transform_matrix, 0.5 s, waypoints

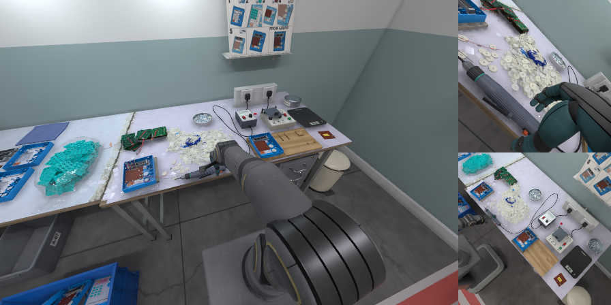R 426 69 74, 1 5 -100, 100 0 1, 55, tips 13 6 105, 20 73 105, 5 73 105. Base. Head -17 45. Camera 17 135 574, 68 -21 -71, -29 -96 0
matrix: -0.003 1.000 0.006 0.426 0.999 0.003 0.047 0.069 0.047 0.007 -0.999 0.074; gripper: 0.055; thumb: 0.013 0.006 0.105; index: 0.020 0.073 0.105; middle: 0.005 0.073 0.105
base: 0.000 0.000 0.000
head: -0.298 0.787

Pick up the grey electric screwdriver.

matrix: -0.006 1.000 -0.015 0.451 0.773 0.014 0.634 0.090 0.634 -0.008 -0.773 0.067; gripper: 0.058; thumb: 0.013 0.004 0.105; index: 0.020 0.074 0.105; middle: 0.005 0.074 0.105
